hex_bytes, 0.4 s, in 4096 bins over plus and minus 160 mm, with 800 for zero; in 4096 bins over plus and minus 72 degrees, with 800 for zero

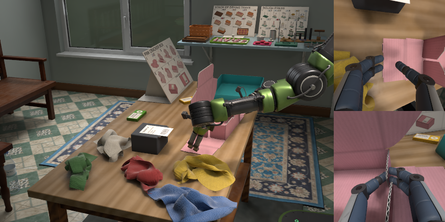R 241 646 1602, -82 46 33, 38 2 92, 0, tips 0 -9 145, 12 5 144, -12 4 145. L 100 637 1274, -16 89 42, 50 -29 81, 26, tips 0 22 145, 12 -21 147, -12 -21 146. Base. Camera 1466, -1 37 93, 100 2 0

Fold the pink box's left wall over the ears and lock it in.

800800800800800800FFF8008008008008008008008008007BB7F98D68077FC811CCD800800800800800800800800800800800800
